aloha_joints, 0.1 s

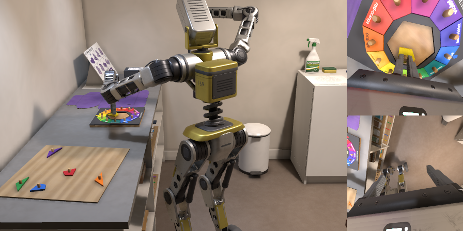R joints -30 133 49 103 -52 91 -138, 394 -249 355, 0 0 -100, 0 -100 0, 110. L joints 59 31 -56 68 -121 95 -71, 543 242 44, 0 0 -100, -99 16 0, 11. Torso joints 413. Base. Camera -1405 1116 794, 78 -51 -35, -56 -83 -3
[1.024, 0.543, -0.969, 1.195, -2.107, 1.650, -1.239, 0.10, -0.521, 2.327, 0.855, 1.792, -0.911, 1.586, -2.414, 1.00, 0.413, 0.000, 0.000, 0.000]

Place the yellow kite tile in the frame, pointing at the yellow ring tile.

[1.019, 0.537, -0.974, 1.181, -2.111, 1.636, -1.244, 0.00, -0.521, 2.326, 0.855, 1.792, -0.911, 1.586, -2.414, 1.00, 0.413, 0.000, 0.000, 0.000]
